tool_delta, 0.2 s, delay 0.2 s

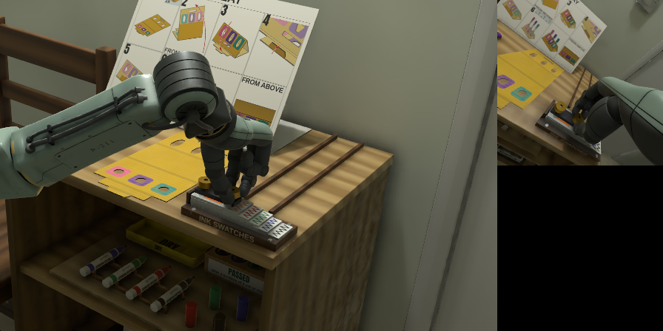R 17 480 923, 9 99 13, 53 -16 83, 12, tips 15 39 147, 32 70 149, 8 71 150, -13 51 68. Camera 537, 4 43 90, 100 -9 0

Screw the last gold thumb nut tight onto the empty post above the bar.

R501501500500495534488t512530489i495485494m499484492r500501500
